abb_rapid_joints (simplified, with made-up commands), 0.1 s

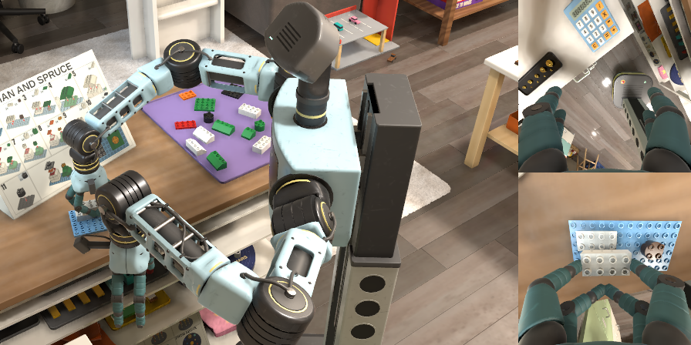R joints 92 24 -110 72 -82 73 25, 552 -129 64, -1 -1 -100, -93 -36 1, 56, tips 18 -34 130, 19 38 131, -19 5 125, -19 -4 125. L joints 151 77 -130 120 111 -102 131, 369 325 286, 0 0 -100, 0 -100 0, 112, tips 19 66 131, 19 -66 131, -19 -66 131, -19 66 131. Torso joints 644. Base. Camera 178 1147 1231, -2 -78 -63, -100 0 3
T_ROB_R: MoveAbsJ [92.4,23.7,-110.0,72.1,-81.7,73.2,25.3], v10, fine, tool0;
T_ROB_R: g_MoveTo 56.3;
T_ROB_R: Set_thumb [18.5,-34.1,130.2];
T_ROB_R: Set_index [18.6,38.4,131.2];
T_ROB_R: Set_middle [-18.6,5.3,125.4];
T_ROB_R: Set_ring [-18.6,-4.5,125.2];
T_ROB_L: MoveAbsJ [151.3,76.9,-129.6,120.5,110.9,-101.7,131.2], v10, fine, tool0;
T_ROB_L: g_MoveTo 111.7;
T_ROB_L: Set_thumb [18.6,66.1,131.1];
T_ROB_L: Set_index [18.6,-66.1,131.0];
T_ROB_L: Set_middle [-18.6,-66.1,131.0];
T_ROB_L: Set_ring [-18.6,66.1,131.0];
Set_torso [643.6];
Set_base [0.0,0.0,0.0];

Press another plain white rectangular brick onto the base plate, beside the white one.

T_ROB_R: MoveAbsJ [91.1,20.7,-109.8,68.9,-82.2,72.1,26.4], v150, fine, tool0;
T_ROB_R: g_MoveTo 41.4;
T_ROB_R: Set_thumb [18.5,-1.7,119.7];
T_ROB_R: Set_index [18.6,-12.6,109.2];
T_ROB_R: Set_middle [-18.6,-18.4,108.5];
T_ROB_R: Set_ring [-18.6,19.0,108.3];
T_ROB_L: MoveAbsJ [151.3,76.9,-129.6,120.5,111.0,-101.7,131.2], v10, fine, tool0;
Set_base [0.1,0.1,0.0];
